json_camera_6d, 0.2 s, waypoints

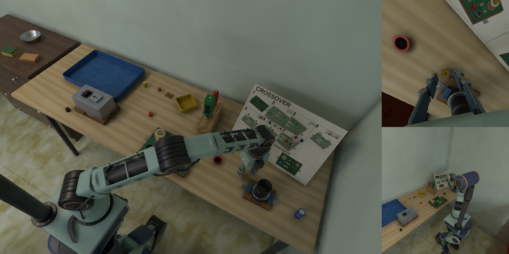R 253 206 1059, -1 61 79, 95 -24 19, 47. Base. Camera 1010, 1 -60 -80
{"arm": {"position": [0.253, 0.206, 1.059], "rotation": [-0.307, -0.756, 0.579, 0.952, -0.240, 0.192], "gripper": 0.047}, "base": [0.000, 0.000, 0.000]}

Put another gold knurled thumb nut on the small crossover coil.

{"arm": {"position": [0.254, 0.216, 1.071], "rotation": [-0.306, -0.756, 0.579, 0.952, -0.240, 0.191], "gripper": 0.047}, "base": [0.000, 0.000, 0.000]}
